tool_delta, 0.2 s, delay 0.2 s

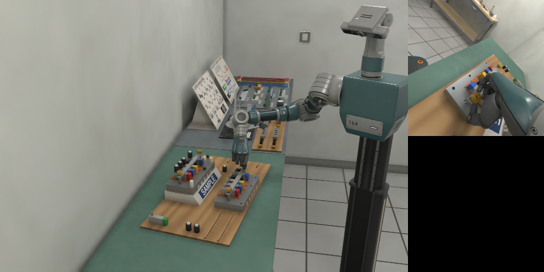R 170 875 1767, -1 100 -2, -2 -2 -100, 18, tips 17 24 106, 17 70 108, 6 43 74, -10 40 66, -22 40 59. Base. Camera 959, 0 38 93, 100 1 0

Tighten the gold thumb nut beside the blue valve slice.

R501500500500501401499t500500500i500500500m500500500r500500499l500500500 B500500500
